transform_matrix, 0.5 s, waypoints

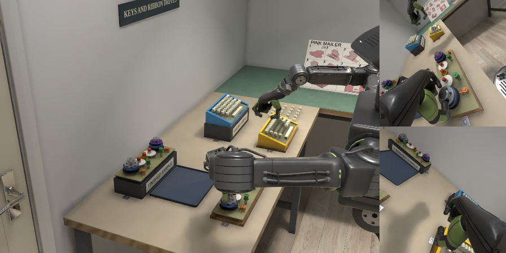R 434 -399 1000, 1 -1 -100, 100 1 1, 18, tips 17 24 107, 17 71 108, 6 44 74, -10 40 66, -22 39 59. L 439 34 888, 0 -1 -100, -15 99 -1, 21, tips 16 -22 107, 17 -72 108, 7 -43 74, -10 -40 66, -21 -39 60. Base. Camera 66 1184 1687, 37 -83 -41, -91 -41 0
right matrix: -0.008 1.000 0.008 0.434 1.000 0.008 -0.007 -0.399 -0.007 0.008 -1.000 1.000; gripper: 0.018; thumb: 0.017 0.024 0.107; index: 0.017 0.071 0.108; middle: 0.006 0.044 0.074; ring: -0.010 0.040 0.066; little: -0.022 0.039 0.059
left matrix: -0.988 -0.153 -0.002 0.439 -0.153 0.988 -0.012 0.034 0.004 -0.012 -1.000 0.888; gripper: 0.021; thumb: 0.016 -0.022 0.107; index: 0.017 -0.072 0.108; middle: 0.007 -0.043 0.074; ring: -0.010 -0.040 0.066; little: -0.021 -0.039 0.060
base: 0.000 0.000 0.000

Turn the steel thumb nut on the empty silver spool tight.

right matrix: -0.009 1.000 0.008 0.434 1.000 0.009 -0.007 -0.399 -0.007 0.008 -1.000 1.000; gripper: 0.019; thumb: 0.016 0.024 0.107; index: 0.017 0.071 0.107; ring: -0.010 0.040 0.065; little: -0.021 0.039 0.059
left matrix: -0.761 -0.648 -0.001 0.437 -0.648 0.761 -0.009 0.036 0.007 -0.006 -1.000 0.887; thumb: 0.017 -0.021 0.107; index: 0.016 -0.072 0.108; middle: 0.007 -0.044 0.073; little: -0.021 -0.039 0.059
